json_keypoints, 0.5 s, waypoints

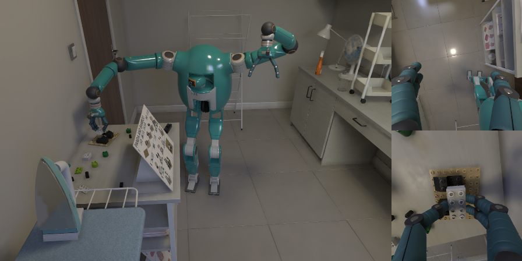R 533 -551 828, 0 0 -100, -5 -100 0, 26, tips 0 -21 145, 12 21 146, -12 22 146. L 359 379 1152, 22 0 -97, 0 -100 0, 126, tips 0 75 145, 12 -74 147, -12 -74 147. Base. Camera 1831 260 1618, -86 -15 -49, -17 99 -1
{"right": {"points": [532.8, -551.9, 947.9, 533.9, -528.7, 828.0, 531.4, -574.3, 827.9], "thumb": [0.0, -21.0, 144.6], "index": [11.5, 21.5, 146.3], "middle": [-11.5, 21.9, 146.1]}, "left": {"points": [332.3, 378.9, 1269.0, 359.0, 306.0, 1151.9, 358.9, 452.1, 1152.0], "thumb": [0.0, 75.1, 145.4], "index": [11.5, -74.1, 146.5], "middle": [-11.5, -74.1, 146.5]}, "base": [0.0, 0.0, 0.000]}

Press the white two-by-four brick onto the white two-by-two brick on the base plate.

{"right": {"points": [533.6, -546.8, 924.2, 533.9, -533.1, 804.0, 531.6, -564.2, 804.5], "thumb": [0.0, 0.8, 135.7], "index": [11.5, 1.8, 139.5], "middle": [-11.5, 4.3, 140.2]}}
